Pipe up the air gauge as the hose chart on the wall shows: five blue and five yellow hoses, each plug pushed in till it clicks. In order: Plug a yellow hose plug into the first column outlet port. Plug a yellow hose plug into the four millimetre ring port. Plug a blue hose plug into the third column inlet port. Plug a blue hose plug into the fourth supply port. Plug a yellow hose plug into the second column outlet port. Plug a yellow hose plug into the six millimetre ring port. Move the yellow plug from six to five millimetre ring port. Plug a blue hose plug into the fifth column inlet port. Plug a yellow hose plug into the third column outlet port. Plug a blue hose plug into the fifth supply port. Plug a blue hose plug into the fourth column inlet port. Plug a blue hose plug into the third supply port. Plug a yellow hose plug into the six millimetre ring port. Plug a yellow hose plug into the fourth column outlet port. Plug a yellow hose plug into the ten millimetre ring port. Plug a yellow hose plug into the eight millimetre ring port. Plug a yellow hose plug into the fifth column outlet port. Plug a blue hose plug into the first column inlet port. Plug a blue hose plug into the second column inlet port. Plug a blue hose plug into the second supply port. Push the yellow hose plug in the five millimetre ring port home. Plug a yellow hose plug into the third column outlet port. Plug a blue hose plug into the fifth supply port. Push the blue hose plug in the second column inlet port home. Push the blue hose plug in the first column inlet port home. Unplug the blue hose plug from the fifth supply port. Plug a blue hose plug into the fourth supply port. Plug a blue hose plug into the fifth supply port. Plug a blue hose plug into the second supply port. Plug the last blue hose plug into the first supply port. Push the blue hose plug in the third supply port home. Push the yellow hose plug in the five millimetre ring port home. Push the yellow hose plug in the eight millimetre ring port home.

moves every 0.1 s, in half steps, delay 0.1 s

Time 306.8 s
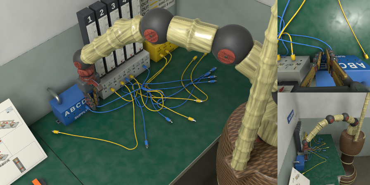C548 R431781494499600501428500430018e507648454

hold
hold
hold
hold
hold
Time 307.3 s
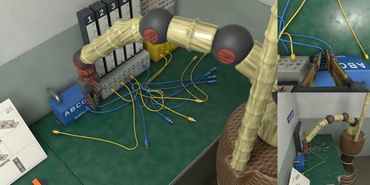C548 R431781494499600501428500430018e507648454

hold
hold
hold
hold
hold
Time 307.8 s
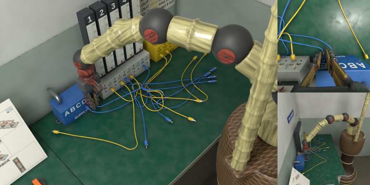C548 R431781494499600501428500430018e507648454

hold
hold
hold
hold
hold
